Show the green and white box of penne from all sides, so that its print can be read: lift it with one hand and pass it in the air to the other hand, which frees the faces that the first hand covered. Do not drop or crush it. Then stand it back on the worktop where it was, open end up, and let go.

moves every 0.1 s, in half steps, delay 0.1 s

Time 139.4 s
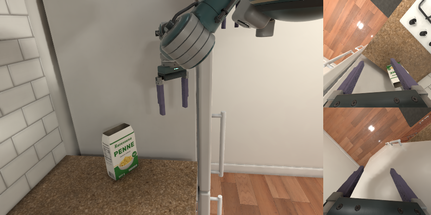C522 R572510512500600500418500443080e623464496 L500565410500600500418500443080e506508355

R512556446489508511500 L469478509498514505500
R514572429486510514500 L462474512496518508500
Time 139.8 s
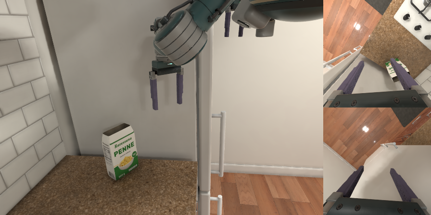C522 R574521501493600494415490448080e631469496 L494561412497600499413496451080e503507358

R518592401478514521500 L446464520496524508500e467476527
R516592400478516521500 L448464520496526508500e466468523
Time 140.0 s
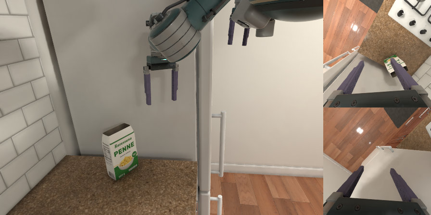C522 R576532490484598487414480453080e641476493 L487557415493600498409493460080e499504361

R508590397476518522500 L448464522496524508500e469472525
R500586393474520522500 L448462522496524508500
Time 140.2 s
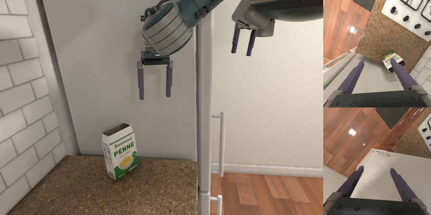C522 R577541480476595481413470461080e647480491 L482554417491600497406490468080e495501364

R486576388471522526500 L448464522496526508500
R470568387468526529500 L448462522496528508500e478472526
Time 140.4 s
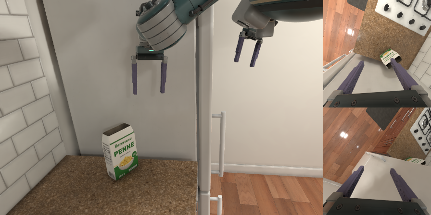C522 R576549469467591474413460470080e651484488 L477550419488599497404488476080e493499367

R453558385465530532500 L448464522496528506500e478468526
R439548388463534533500 L450464521495528504500
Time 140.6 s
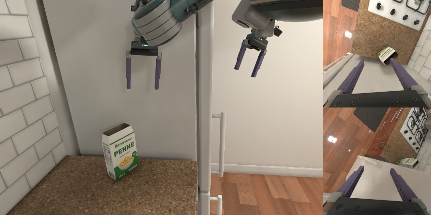C522 R573553461458586470415451480080e651487487 L474547421486599496402486483080e492498368

R428532394463536531500 L454466519496528501500
R419522402461538532500 L456466519496530501500
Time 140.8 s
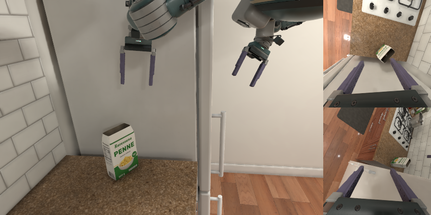C522 R567558450446576465419441496080e651492484 L469544423485599496401485493080e490495371

R413508417463538531500 L459468515496530501500
R409502429463538531500 L463470514494530500500
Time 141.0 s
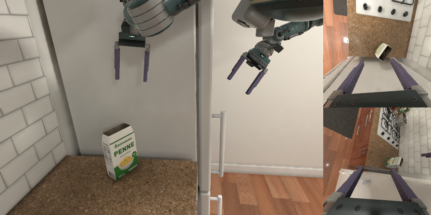C522 R559559441434565463427434514080e650500480 L465541424485599496401485503080e489493373

R412494441462538529500 L464472513494528500500
R415492449459540528500e482578396 L466472513493528498500
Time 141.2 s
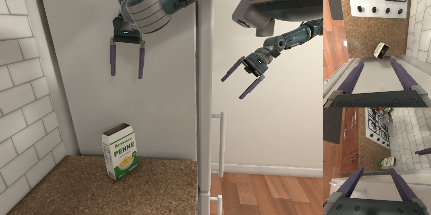C522 R548559433421550465439429535080e647513469 L460537426484599496402485516080e488491378

R423492460459538526500e481566394 L469474509495528498500
R428492467455538523500e475552400 L471474509494530496500
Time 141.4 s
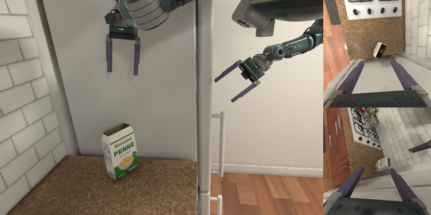C522 R541558428413538469451430553080e645520458 L457535427485599495404487525080e487489380

R436494477454536519500 L473476508494528496500
R442496481451536518500 L472476506493528494500
